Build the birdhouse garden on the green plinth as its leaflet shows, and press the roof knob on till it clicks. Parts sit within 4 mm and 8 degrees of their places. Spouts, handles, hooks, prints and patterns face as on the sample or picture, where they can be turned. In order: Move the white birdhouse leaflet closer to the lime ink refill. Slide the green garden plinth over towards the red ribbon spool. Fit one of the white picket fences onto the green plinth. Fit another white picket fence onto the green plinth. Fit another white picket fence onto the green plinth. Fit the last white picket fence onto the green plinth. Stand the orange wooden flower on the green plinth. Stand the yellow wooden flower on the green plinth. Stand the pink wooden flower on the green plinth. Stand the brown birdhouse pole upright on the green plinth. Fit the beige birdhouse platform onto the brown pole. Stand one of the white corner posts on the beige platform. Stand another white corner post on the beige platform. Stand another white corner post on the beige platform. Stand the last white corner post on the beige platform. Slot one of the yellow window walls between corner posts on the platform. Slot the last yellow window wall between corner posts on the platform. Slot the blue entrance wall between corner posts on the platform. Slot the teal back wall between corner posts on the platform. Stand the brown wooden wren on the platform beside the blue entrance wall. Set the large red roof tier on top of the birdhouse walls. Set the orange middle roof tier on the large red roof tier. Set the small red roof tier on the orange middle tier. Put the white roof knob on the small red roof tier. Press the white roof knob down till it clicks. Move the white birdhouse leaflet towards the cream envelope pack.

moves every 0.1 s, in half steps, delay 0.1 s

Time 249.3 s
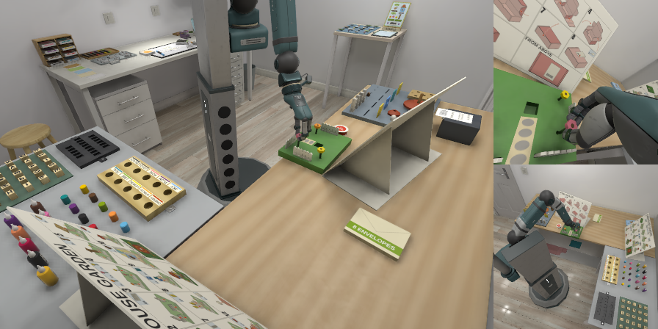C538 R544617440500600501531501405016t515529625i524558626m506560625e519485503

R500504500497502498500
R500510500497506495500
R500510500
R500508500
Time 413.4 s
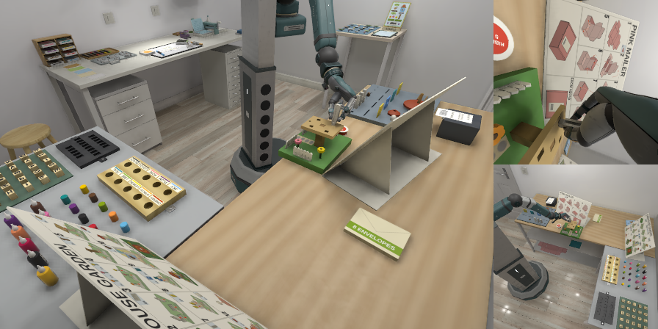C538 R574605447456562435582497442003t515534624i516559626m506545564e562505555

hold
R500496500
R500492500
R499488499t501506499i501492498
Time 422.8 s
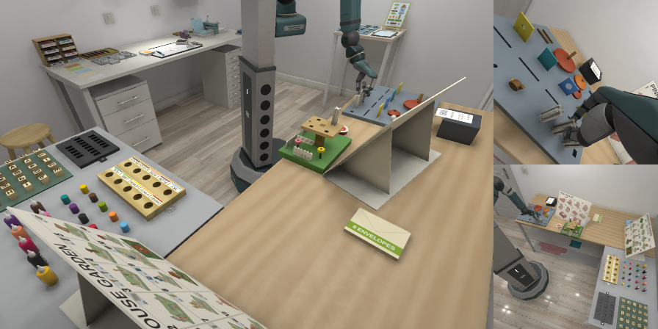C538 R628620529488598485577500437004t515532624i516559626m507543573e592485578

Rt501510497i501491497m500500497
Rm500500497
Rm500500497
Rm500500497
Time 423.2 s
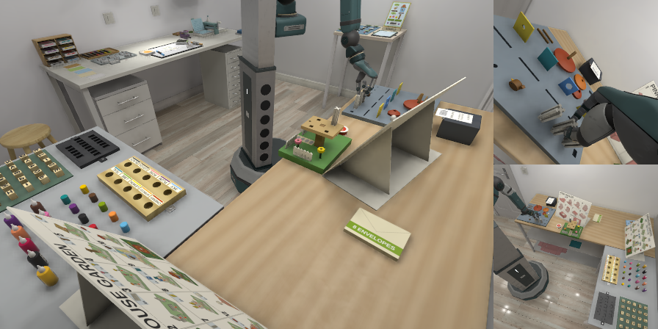C538 R628620529488598485577500437003t515533624i516559625m507544569e592485578

hold
Rm500500497
R500490500
R500472500m500500497
R500456500
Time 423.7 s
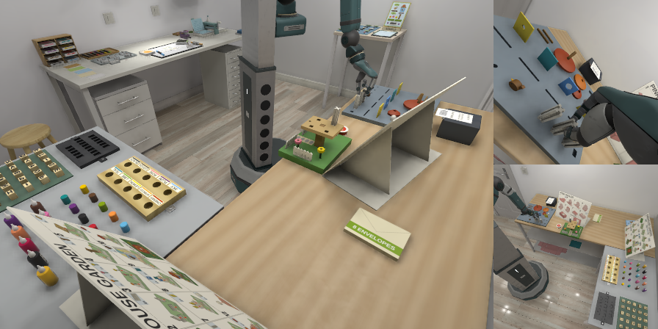C538 R628619529488598485577500437003t515533624i516559626m507544565e591483579

R499448501
R494442497m500501499
R489436488500504500500
R478434476500508500500
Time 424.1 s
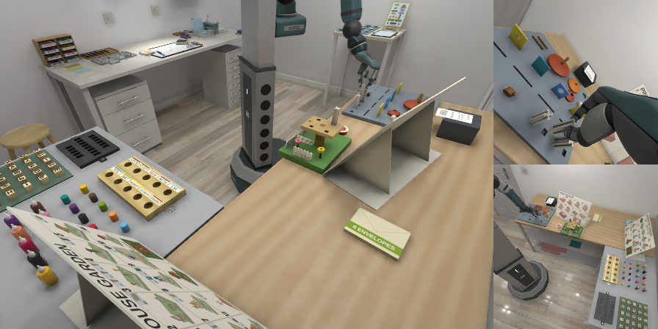C538 R628607529488598484577499436003t515533624i516559626m507544563e586474584

R464432460501512501500
R447436445501516501500
R432442435500518500500
R423454430500520500500
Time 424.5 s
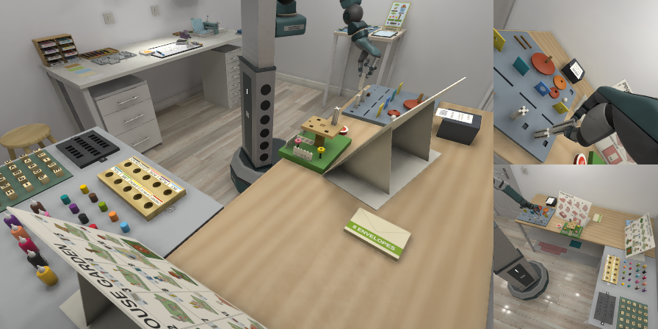C538 R619593520486598486571500429003t515533624i516559626m507545563e577467587

R417466427500522500500
R414482421500522500500
R413496420501522501500
R412506421501520501500
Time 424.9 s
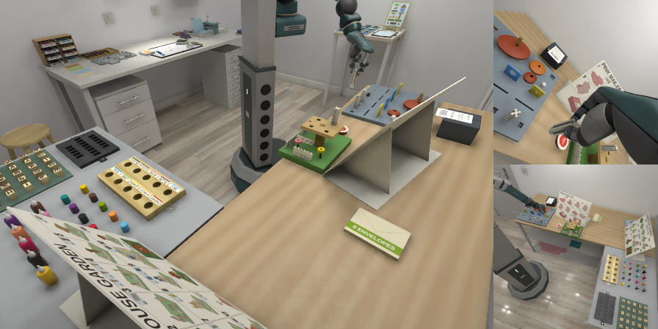C538 R602587504484598489559500419003t515533624i516559626m507545563e569467582

R412506421499520501500
R412502421499520501500
R411496424499518501500
R417492430499518501500
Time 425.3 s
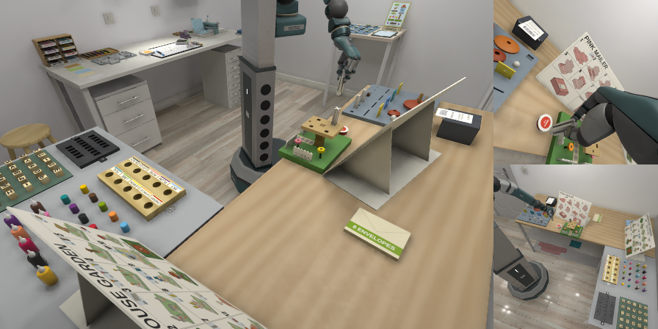C538 R584588488483598492546501411003t515533624i516559626m507545563e562472575

R424490437500516500500
R439492450500512500500
R458494468499508501500
R475494482
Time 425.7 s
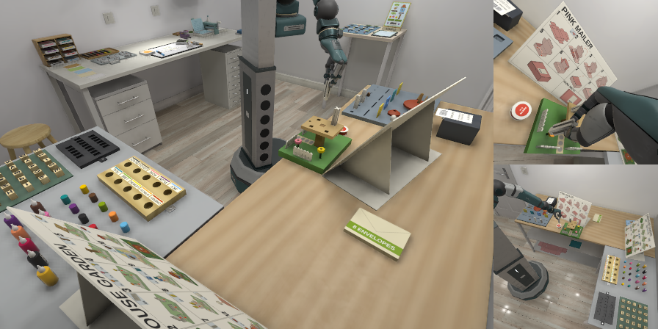C538 R570587476482598494537501407003t515533624i516559626m507545563e557476571

R486498491
R493500495500502500500
hold
hold
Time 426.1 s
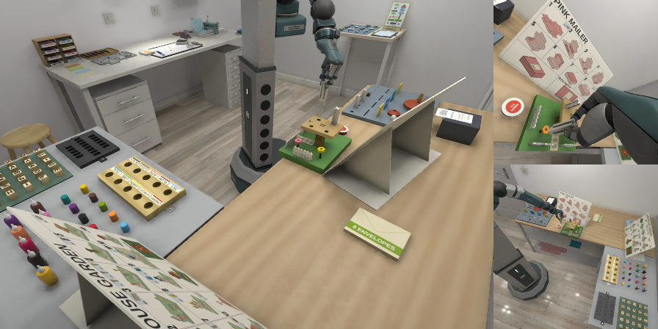C538 R568586474482598494535501406003t515533624i516559626m507545563e556477570

hold
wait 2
B497500501
B487500503
B473500507
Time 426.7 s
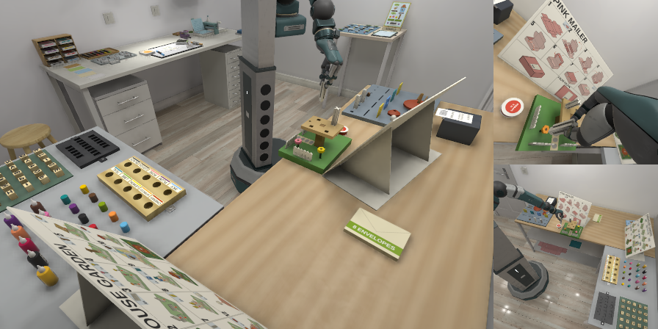C538 R567586474482598494535501406003t515533624i516559626m507545563e555477569

B459500511
B449499514
R499500499 B442499516
B438499515
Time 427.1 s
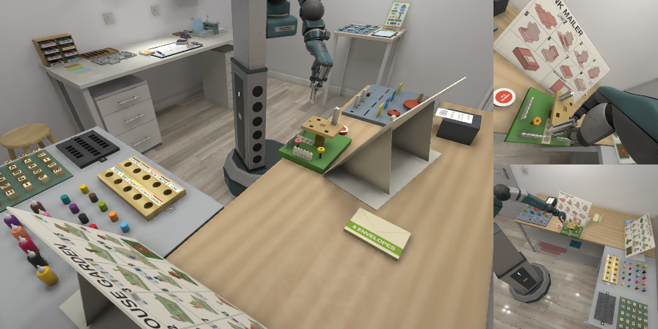C538 R555586468482598493538501408003t515533624i516559626m507545563e538477563

B438499514
B442499514
B450499512
B460499509
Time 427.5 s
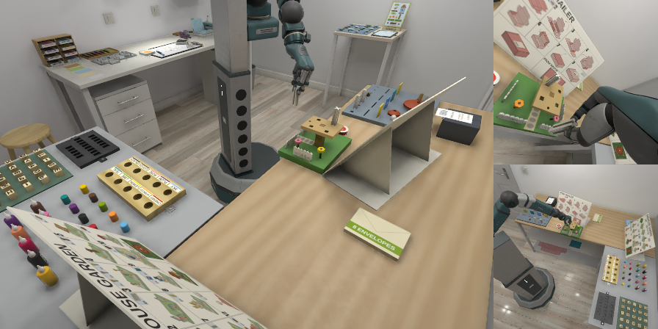C538 R538586460482598493542501409003t515533624i516559626m507545563e518477554

B472500505
B487500502
B492500506
B484500519
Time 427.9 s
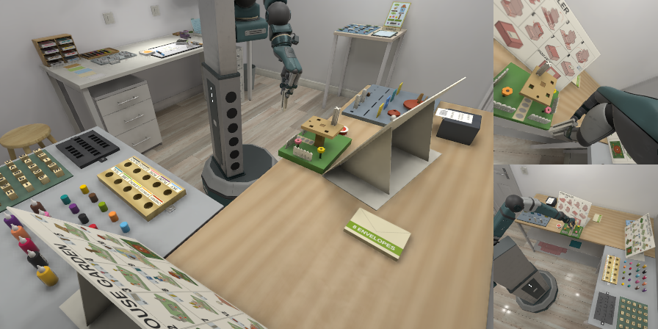C538 R531586456483598492544501410003t515533624i516559626m507545563e512477551

R500500500 B469499536
B456498551
R497500499 B446497562
B440496568
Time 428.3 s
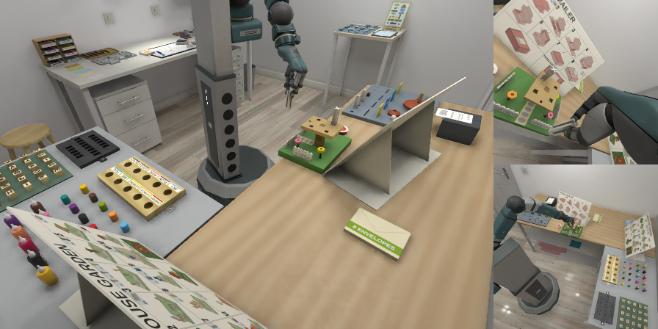C538 R537586456483598490554501416003t515533624i516559626m507545563e505477547

B438496571
B438496570
B443496564
B451497555
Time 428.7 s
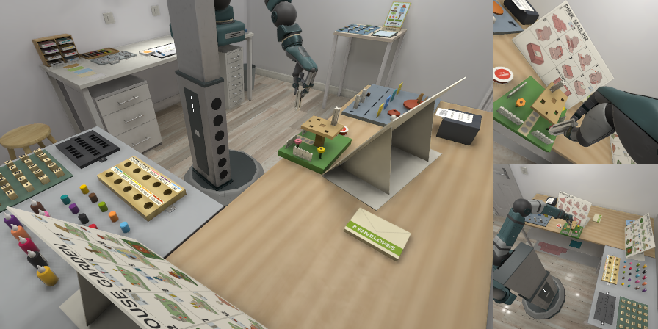C538 R545586456486598487570501429003t515533624i516559626m507545563e495476538

B463498542
B476499527
R502500501 B490499511
R500500502
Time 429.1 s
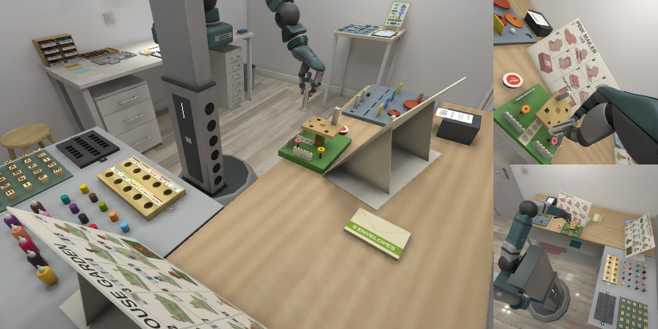C538 R550586457487598486578501437003t515533624i516559626m507545563e491477534

hold
hold
hold
R511502483 B500500500
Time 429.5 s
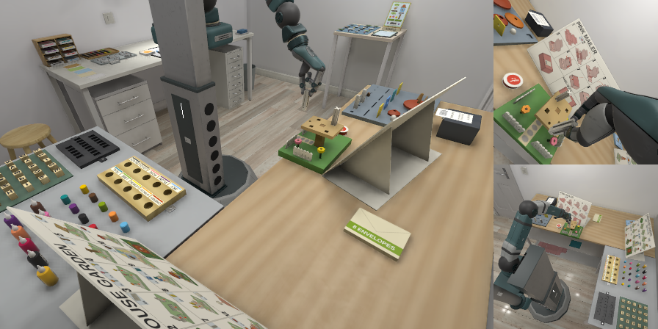C538 R549586457487598486577501437003t515533624i516559626m507545563e491476534

R525504464498500498500
R539506442497502497500
R546510431497502495500
R546516431495502495500
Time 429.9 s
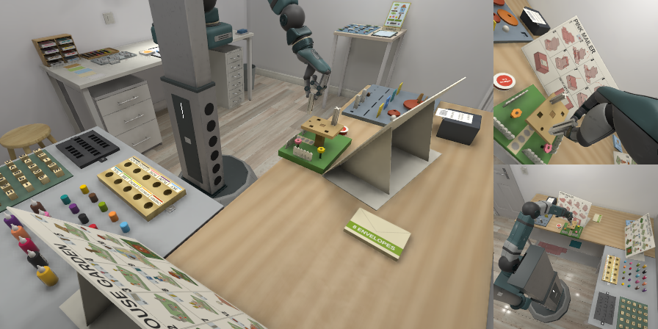C538 R555587448488598485577499436003t515533624i516559626m507545563e495486529

R542520438
R529520455495500497500
R517520474
R508514490
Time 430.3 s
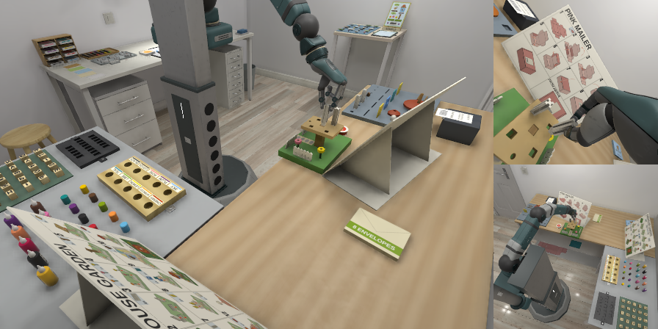C538 R563591436490598482576496436003t515533624i516559626m507545563e499497523

R503508497
hold
hold
hold
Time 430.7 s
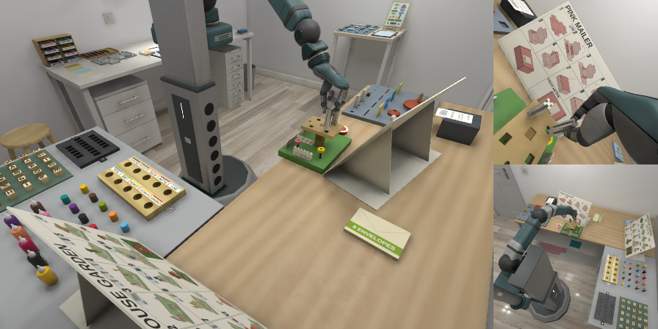C538 R564593436491598482576495436003t515533624i516559626m507545563e499499523

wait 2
R504504501
R507506503500500498500
R505508503
R500510502
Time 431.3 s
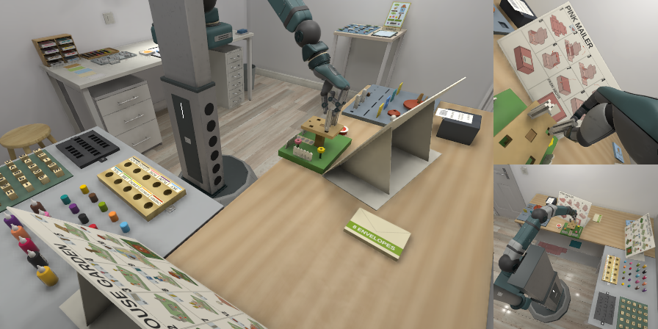C538 R565594436491598481576495436003t515533624i516559626m507545563e499499523

R500510502
R500508500
R500508500
R500510500
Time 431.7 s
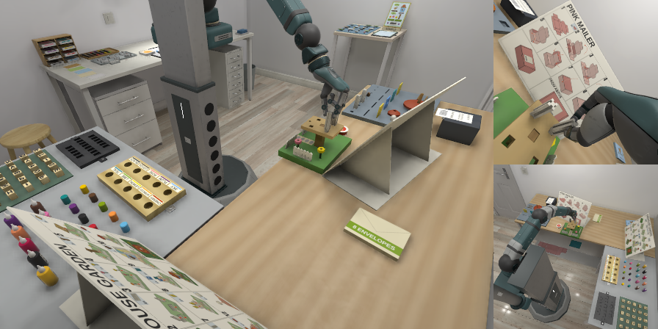C538 R565596436491598482576495436003t515533624i516559626m507545563e500501523

R500512502
R500510502
R500506500t500509498i502490497
hold
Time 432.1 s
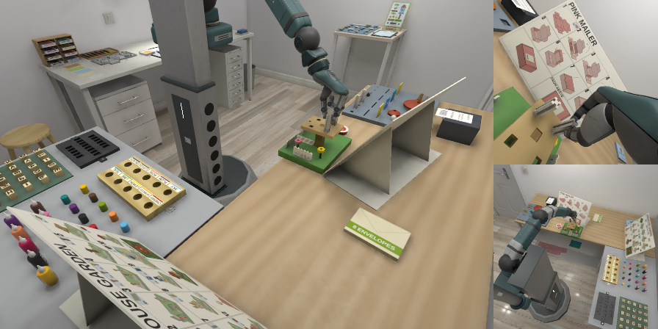C538 R565598436492598481576494436003t515533624i516559626m507545563e500502522

hold
hold
hold
R500500502t500504499i500495499
Rt500499500i500499500
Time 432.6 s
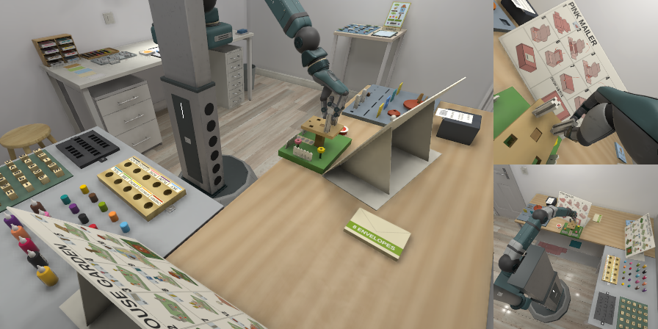C538 R565598436491598482576495436004t515533624i516559626m507545563e500502522

Rt500498500i500502500
R500500500t500496500i500504500
Rt501492500i500509500m500500502
Ri499509499m500499505
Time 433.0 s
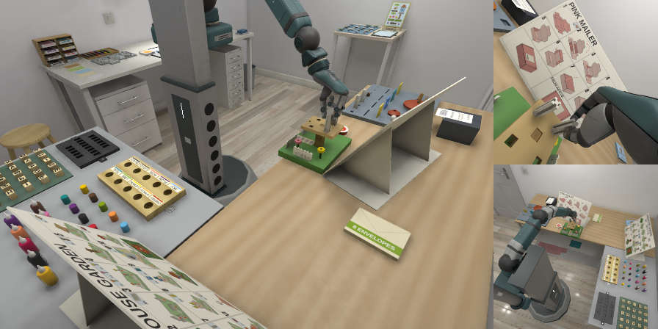C538 R565598436491598482576495436010t515529625i516564626m507545563e500502523

R500498500t500496500i499505499m500499504
Rt500499500m499499507
R500496500m499500506
R500482500m499500506
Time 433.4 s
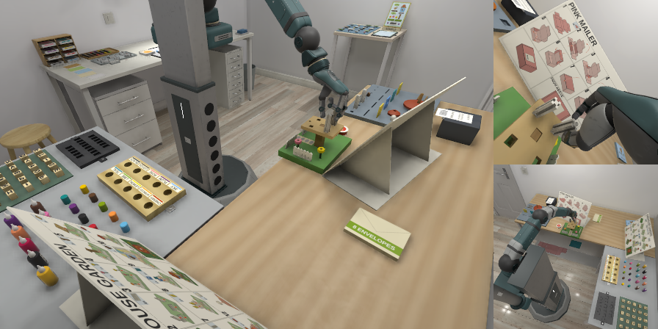C538 R565597436491598482576495436016t515525625i515569625m506543571e500501523

R503466503m500500502
R514462517502500498500m500500502
R528468537503500497500
R544482560507500494500
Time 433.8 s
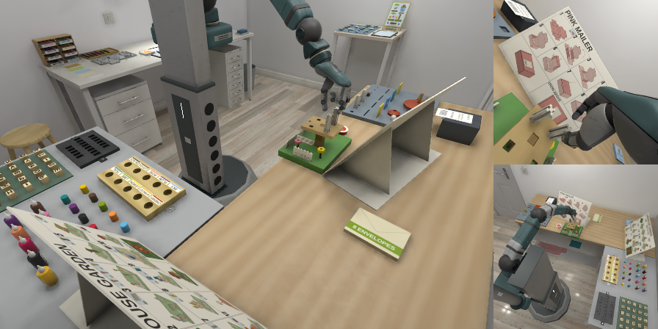C538 R568591440493598483576494436016t515525625i515569625m506543574e500496525

R553494576508500492500
R559504583508500492500
R562508587510500492500
R560512589510500492500
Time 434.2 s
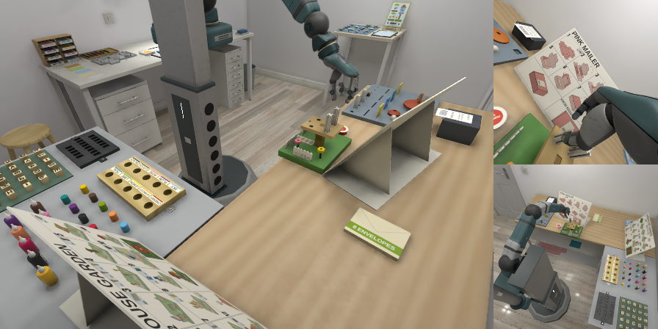C538 R580591457499599489576494436016t515525625i515569625m506543574e505492532

R560514589510500492500
R560516587510498492500
R560518587511498494500
R560520587511500494500
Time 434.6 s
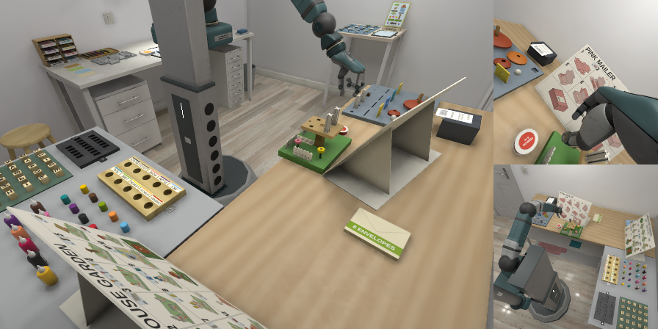C538 R592594475504600497576494436016t515525625i515569625m506543574e511491539

R560522587511500494500
R558526588511500494500
R558530588511498494500
R556532586511498494500
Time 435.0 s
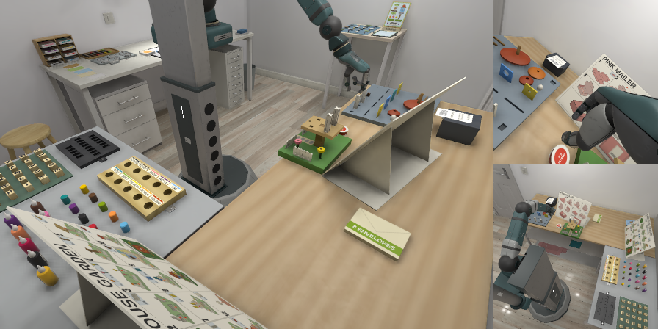C538 R605600494509599505577496436016t515525625i515569625m506543574e517494545

R555536584511500494500
R555536584511500495500
R553538583511500495500
R547536574509500496500
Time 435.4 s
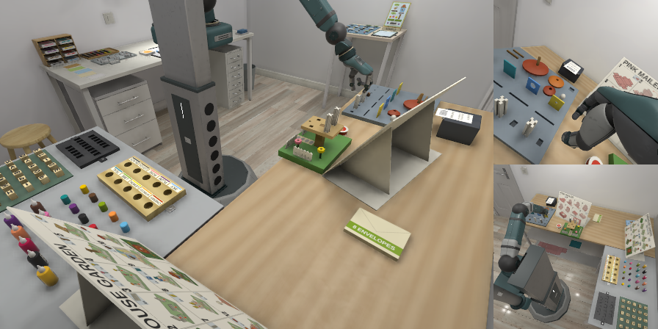C538 R616607511512598513577499436016t515525625i515569625m506543574e524501551

R538534561507500496500
R523528540
R511522522502500500500
R506514511502500500500
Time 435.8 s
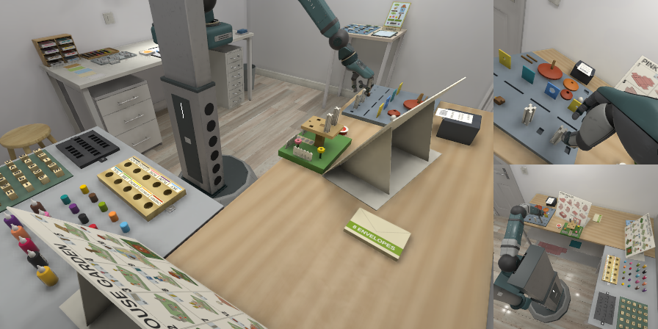C538 R622613520514598517577500436016t515525625i515569625m506543574e527507554

R504508507
hold
hold
R500500500
hold
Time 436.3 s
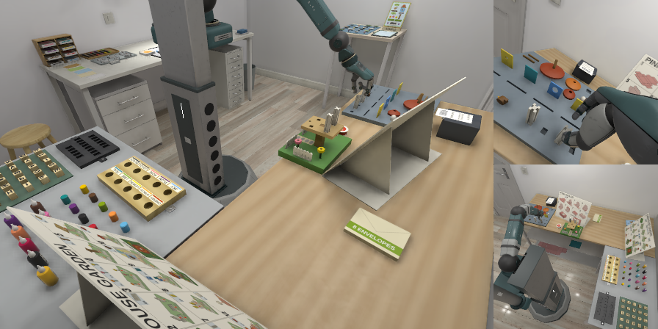C538 R622615521514597517577500436016t515525625i515569625m506543574e528508555

hold
R498512500
R496524501498498500500
R496526501
R498520500
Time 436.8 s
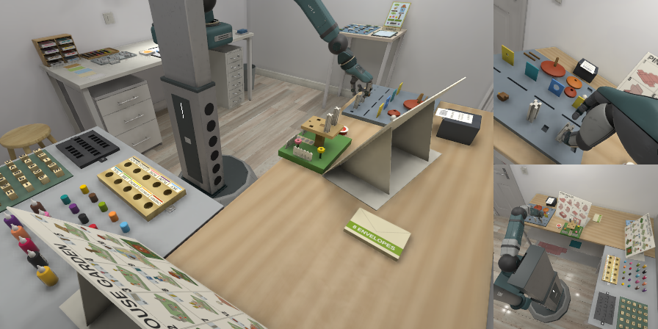C538 R622618521514598517577500437016t515525625i515569625m506543574e529510554

R498512500
R500504500
hold
hold
hold
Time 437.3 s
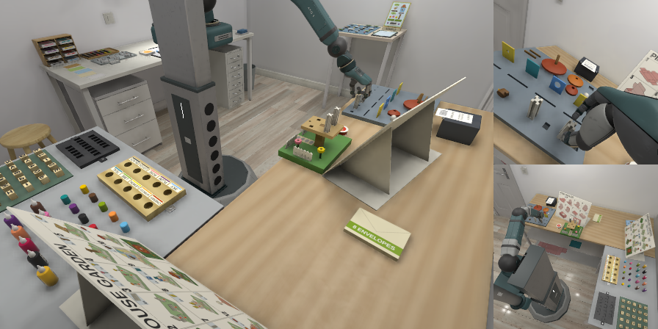C538 R621620521514598517577500437016t515525625i515569625m506543574e529511554

Rt500506500i500496500
hold
Ri500496500
Rt500505500i500496500
Rt500505500i500496500
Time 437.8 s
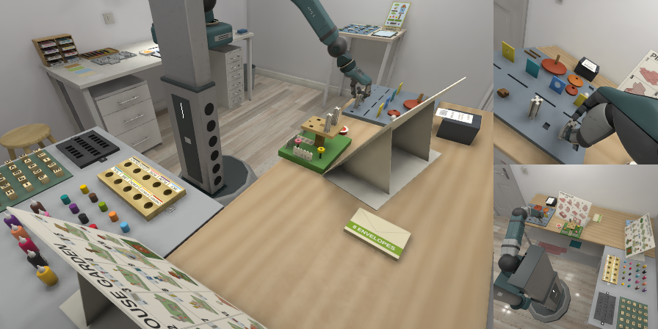C538 R621620521514598517577500437008t515531625i515565625m506543574e529511554

Rt500505500i500496500
Rt500505500i500496500
Rt500501500i500499500
Rt500505498i501495498m500500499
Rt501509497i502492497m500500497
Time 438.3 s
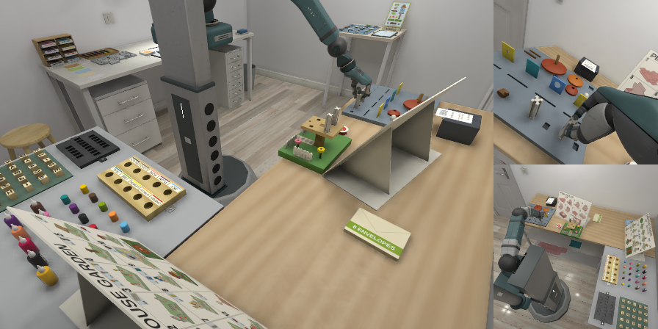C538 R621620521514598517577500437004t515534625i515563626m506543574e529511554

Rt501509497
Rt501509497i501492498m500500497
Rm500500497
Rm500500497
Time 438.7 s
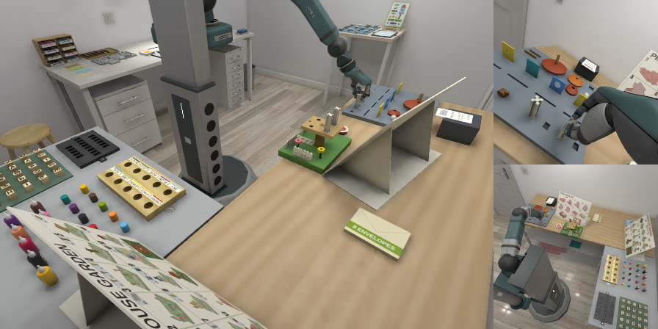C538 R621620521514598517577500437002t515536624i516562625m506543571e529511554

Rm500500497
hold
Rm500500497
R500490500
R500474500
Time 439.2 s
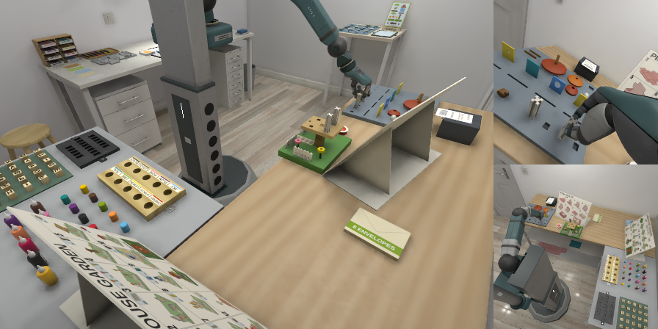C538 R621620521514598517577500437002t515536624i516562625m506544567e529511554

R497460497m500500497
R496456493500502500500
R490462473500504500500
R480478447500508500500m500501499
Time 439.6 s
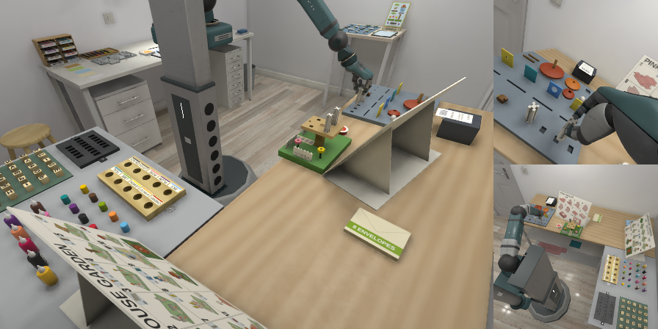C538 R621612520514598517577500436002t515536624i516562625m506544564e527504554

R473498434500510500500
R475516440500510500500
R482530457500508500500
R491536479
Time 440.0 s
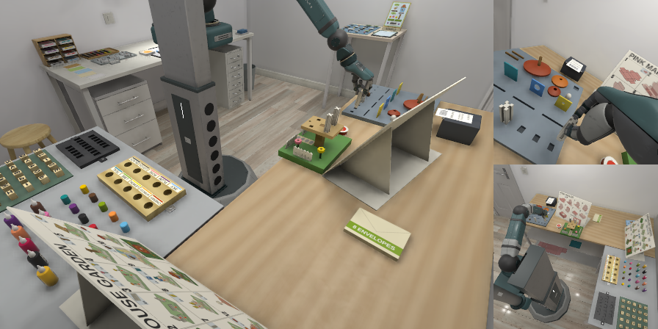C538 R616613508515598515572500431002t515536624i516562625m506545563e525507549

R497530495498498502500
R500518500497494503500
R502508502493488504500
R502504502487482507500
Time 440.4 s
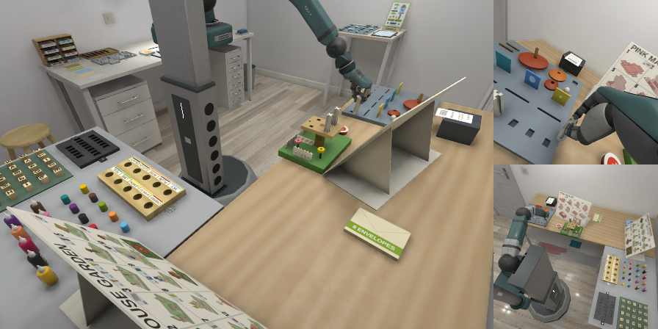C538 R616618506513598514574500432002t516536624i516562625m506545563e525510548

R503504503486476511500
R503504503484472512500
R503504503482470512500
R503504503480470513500
